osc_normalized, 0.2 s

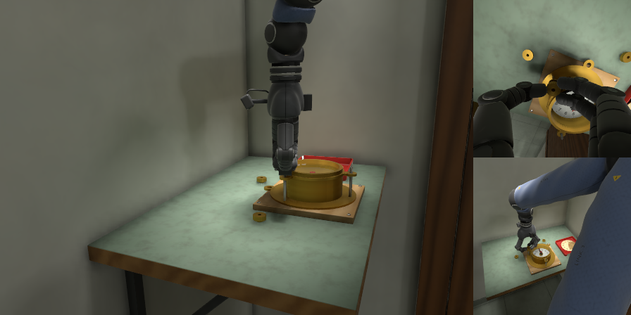R 659 63 82, 1 0 -100, 90 -45 0, 15, tips 0 -20 158, 15 17 159, -15 18 159. Base. Camera 41 374 279, 92 -31 -23, -33 -94 -3

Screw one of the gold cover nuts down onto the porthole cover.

[0.000, 0.000, 0.000, 0.000, 0.000, 0.000, 0.80, 0.000, -0.020, 0.007, 0.000, 0.020, 0.007, 0.000, 0.013, 0.001, 0.000, 0.000, 0.000]
